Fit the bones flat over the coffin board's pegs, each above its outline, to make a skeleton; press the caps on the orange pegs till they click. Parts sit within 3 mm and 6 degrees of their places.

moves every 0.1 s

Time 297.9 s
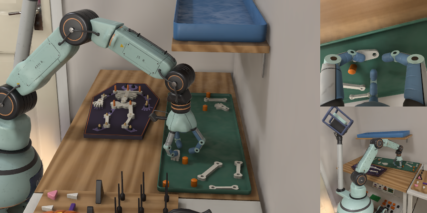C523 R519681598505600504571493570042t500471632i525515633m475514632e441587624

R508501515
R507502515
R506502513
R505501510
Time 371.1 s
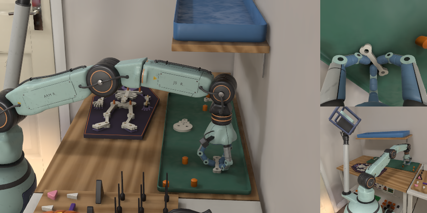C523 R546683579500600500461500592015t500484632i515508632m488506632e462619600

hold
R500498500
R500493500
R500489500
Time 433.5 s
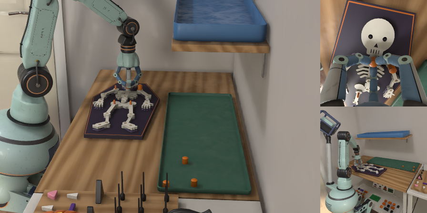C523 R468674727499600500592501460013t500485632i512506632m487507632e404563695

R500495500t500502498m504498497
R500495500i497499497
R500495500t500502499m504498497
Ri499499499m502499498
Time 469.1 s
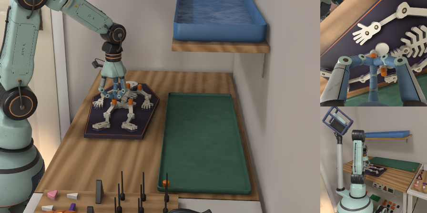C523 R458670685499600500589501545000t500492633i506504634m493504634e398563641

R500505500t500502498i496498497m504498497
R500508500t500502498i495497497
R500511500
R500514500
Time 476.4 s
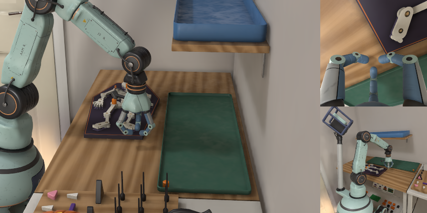C523 R483674613499600502590500544025t500480632i518510633m482510632e413567638

R517500451
R517500450
R517501451499500499500
R517501450
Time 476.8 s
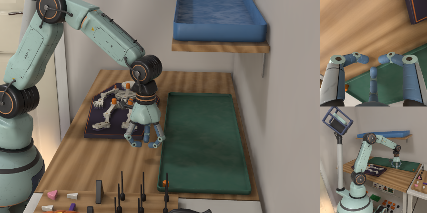C523 R491674591499600502590500544025t500480632i518510633m482510632e424573629

R517500451
R517500450499501500500
R517501450
R516501451499500499500
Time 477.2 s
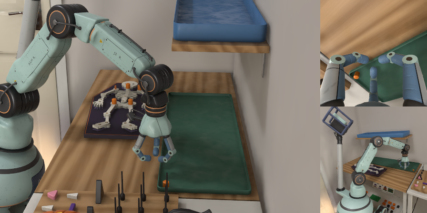C523 R499674569499600501590500543025t500480632i518510633m482510632e433583617

R516500453
R515500457
R511501467
R507501478
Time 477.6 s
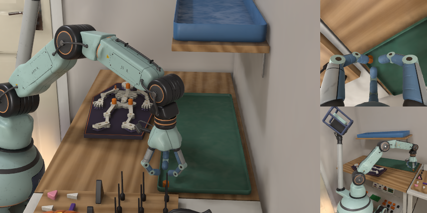C523 R505674551499600501590500543025t500480632i518510633m482510632e440595605

R504500489
R502500497499501500500
hold
hold
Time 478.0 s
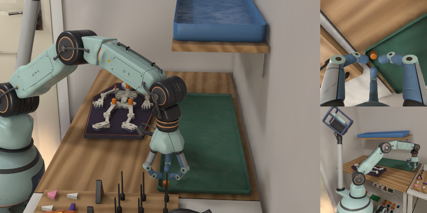C523 R506674548500600500591500542025t500480632i518510633m482510632e441597603

R499505501
R499510501499500499500
R499512500
R500511500
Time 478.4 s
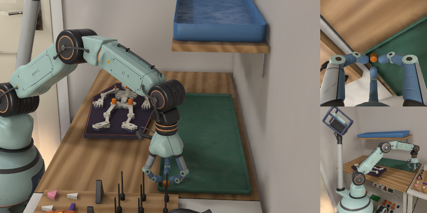C523 R506677548500600499591500542025t500480632i518510633m482510632e441597604

R500509500
R500506500
R500503500
hold
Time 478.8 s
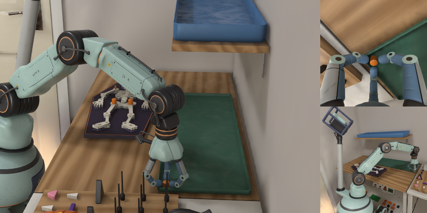C523 R506680548500600499591500542025t500480632i518510633m482510632e441598604

hold
Rt500505500i496497500m504498500
hold
Ri496498500m504498500
Rt500504500i495498500m504497500
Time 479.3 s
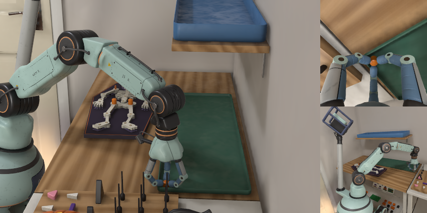C523 R506680548500600499591500542018t500484632i515508633m485509633e441598604

Ri495498500m504497500
Rt500499500i499499499m501500499
Rt500501498i496497496m504498496
Rt500504496i493496494m507496494
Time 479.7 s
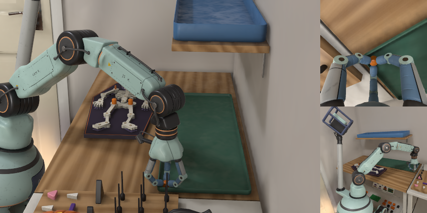C523 R506680548500600499591500542015t500484633i513507633m487508632e441598604

Rt500506496i492495494m509496494
Ri492496495m508496496
hold
hold
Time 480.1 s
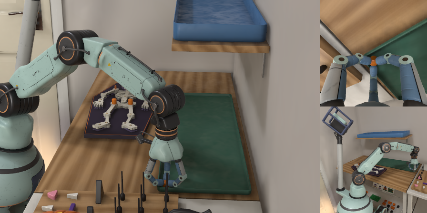C523 R506680548500600499591500542013t500486631i513507632m488507632e441598604

R500496500m507496495
R500491501
R498486505
R496485512
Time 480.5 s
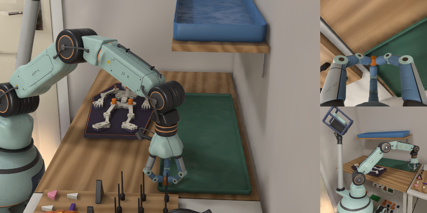C523 R505677549501600499591500542013t500486631i512507632m488507632e441596605

R493490528
R489496543
R486499550500499501500
R486500551
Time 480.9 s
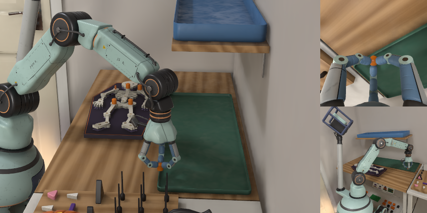C523 R501674565500600499590500543013t500486631i513507632m488507632e435585616

R486500552
R486499553501500500500t500504498i494496496m506497496
R485499553i493495495m507497496
R486500552
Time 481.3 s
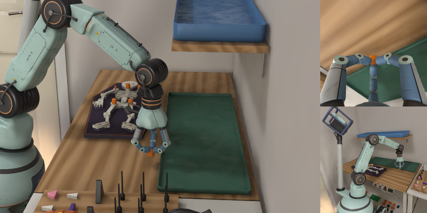C523 R494674588501600499590500543012t500486631i512507632m488507632e426575628

R486500553
R486499552
R485498552
R486496551501499501500
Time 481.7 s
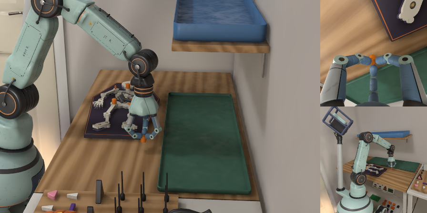C523 R487674612501600499590500543012t500486632i513506632m488507632e416569637

R487492550
R486489551
R486492551
R486497552
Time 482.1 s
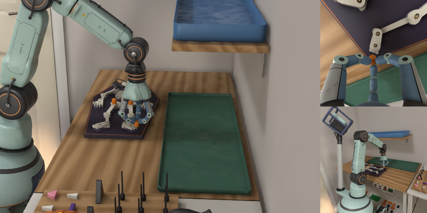C523 R481671634500600499590500544012t500486632i513506632m488507632e406565642

R486500553i492496494m507496494
R486499553
R486497552
R486494552
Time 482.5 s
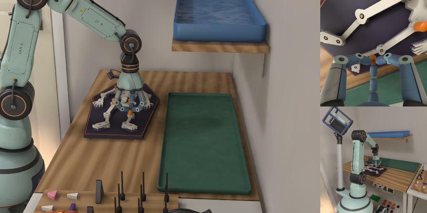C523 R475670654500600499590500544012t500486632i513506632m488507632e401563642

R487489550501499501500
R487487551
R487491552
R487497553
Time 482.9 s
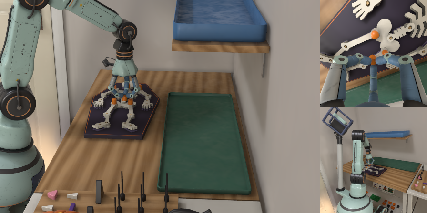C523 R468666679500600499589501545012t500486632i513506632m488507632e401563642

R487502553
R486504553
R486504553
R487502553
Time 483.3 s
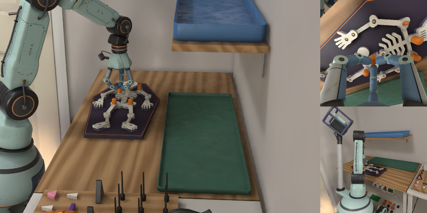C523 R462667699499600499589501545012t500486632i513506632m488507632e407565648

R487500551
R488500548
R491502536m506495495
R494503526
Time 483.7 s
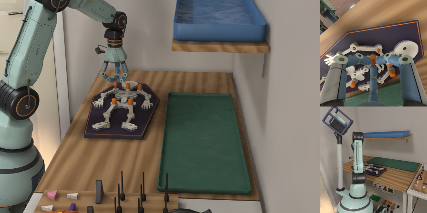C523 R456667722499600499589501545012t500486632i513506632m488507632e412568657

R497502512
R499501504
hold
hold
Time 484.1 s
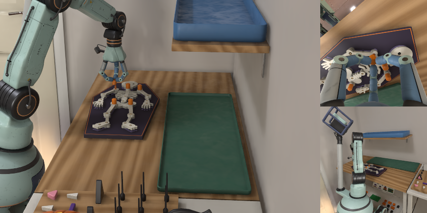C523 R455668725499600500589501545012t500486632i512506632m488507632e413568659

R502500499502499498500
R503500499504498497500
R502501499503499498500
R501503500
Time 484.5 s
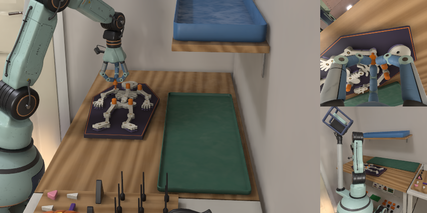C523 R456668725502600504589496546012t500486632i512506632m488507632e412568657

R500505500
R500506500
R500507500
R500507500
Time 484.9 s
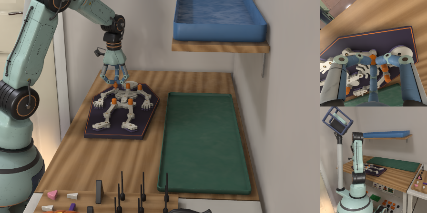C523 R456671725502600504589496546012t500485632i512506632m488507632e412568658

R500505500
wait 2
Ri494497496m505496496
Rt500501499i498499499m502499499
Rt500499500i501501500m499501500
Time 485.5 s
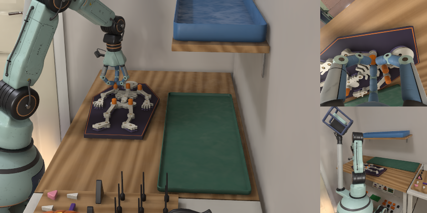C523 R456671725502600504589496546012t500485632i512506632m488507632e413568659

Rt500496500i503502500m497502500
Rt500494500i505503500m495503500
Ri505503500m495503500
Rt500497501i504502501m496502501
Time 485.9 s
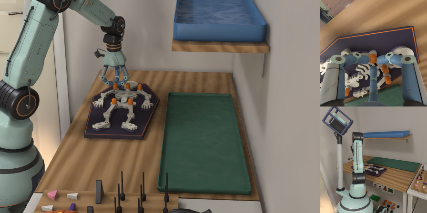C523 R456671725502600504589496546022t500480632i516509632m484509632e413568659

hold
Rm499501501
R499502500499500500500i500501500
R499505500498500501500i500501500
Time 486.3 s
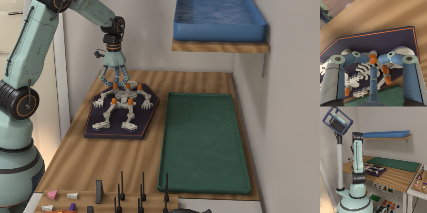C523 R456672725502600503589497546026t500479633i518510633m482510633e413568659

R499506500497500502500
R499505500497500502500
R499503500
hold
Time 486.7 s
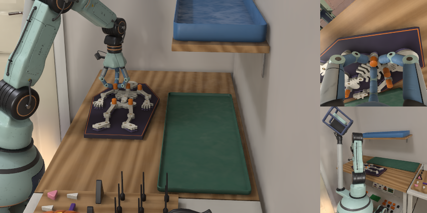C523 R455674725500600500589500546026t500479633i518511633m482510633e414569661

Rt500505500i496497500m504497500
hold
Rt500505500i496497500m505497500
Rt500504500i495497500m505498500
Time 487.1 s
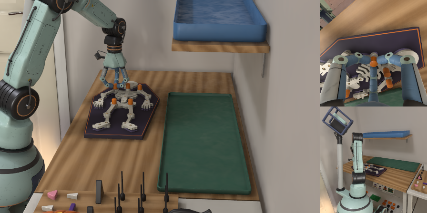C523 R455674725500600500589500546017t500484633i515508633m486508633e414569661

Rt500504500i495498500m505498500
Rt500501498i497498497m503498497
Rt500506495i490494492m510494492
R500501500t500511491i484491486m516491486
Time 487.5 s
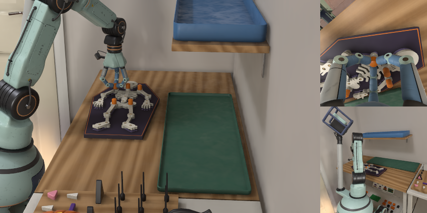C523 R455674725500600500589500546013t500485632i513507632m488506632e414569661

Rt500513491i483491486m517491486
Rt500512492
Rt500511493
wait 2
R500502500
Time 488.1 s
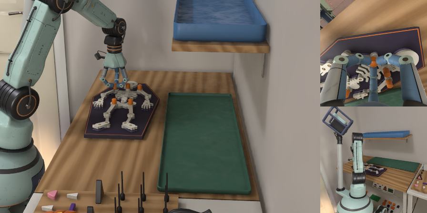C523 R455674725500600500589500546012t500486631i513507632m488507632e414569661

R500503500
R500505500
R500509500
R500511500
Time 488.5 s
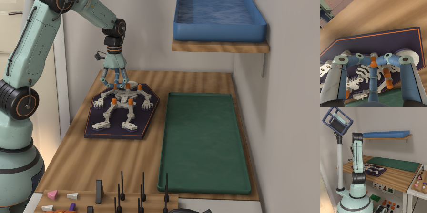C523 R455675725500600500589500546012t500486631i513507631m488506631e415570662

R499512500
R499513500
R500512500
hold
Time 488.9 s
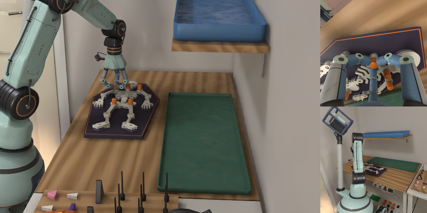C523 R455675725500600501589500546013t500486630i513507630m487507630e415570662

hold
R499506500
R499502500
R499499500
R500496500
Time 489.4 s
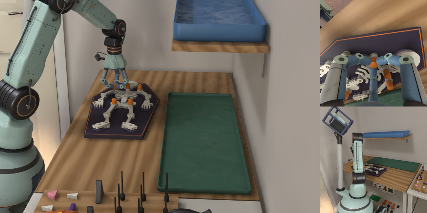C523 R455675725500600500589500546013t500486631i512508631m488507631e415570662

hold
R500498500
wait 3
Ri483490486m517490486
R500497500
hold
R499497500
hold
hold
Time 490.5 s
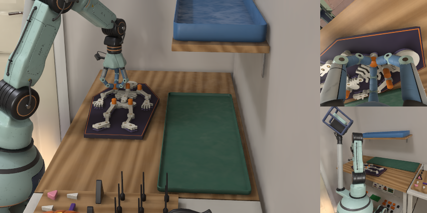C523 R455674725500600500589500546012t500486631i512507632m488507632e414569661

Rt500510493i485491487m515491487
R500497499t500506496i489493491m511494491
R500496499t500504497i492495493m509495493
R500495500t500503498i494496495m506497495
R500494500t500502498i495497496m505498496
